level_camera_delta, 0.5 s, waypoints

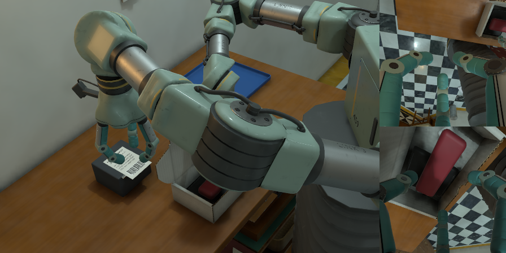R 15 847 863, 0 100 0, 77 0 -64, 79, tips 0 -48 147, 41 24 147, -41 24 147. L -156 581 627, 0 100 0, 0 0 100, 33, tips 0 25 147, 21 -12 147, -21 -12 147. Base. Camera 963, -6 65 76, 100 9 0

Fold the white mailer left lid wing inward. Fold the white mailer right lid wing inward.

R500500500500501499499t500500500i500500500m500500499 L499500501500500500501t500502500i500500499m500500499 B496509474
